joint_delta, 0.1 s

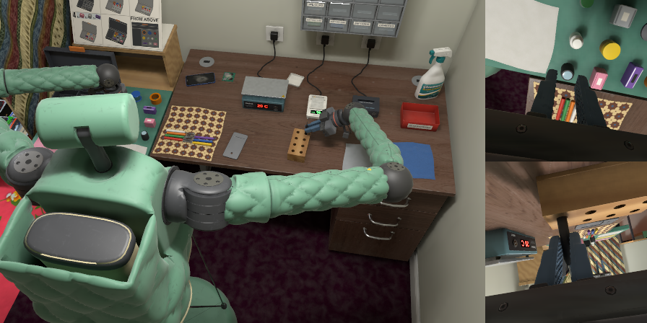R joints 62 68 -87 83 143 -64 -102, 734 -468 241, 0 82 -57, -100 0 0, 11. L joints 87 62 -103 123 80 -78 -28, 624 288 334, 0 0 -100, 100 0 0, 23. Torso joints 697. Base. Camera -483 -491 1673, 57 15 -81, 19 -98 -5

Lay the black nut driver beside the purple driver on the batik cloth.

R506506505509496496511489 B500500500
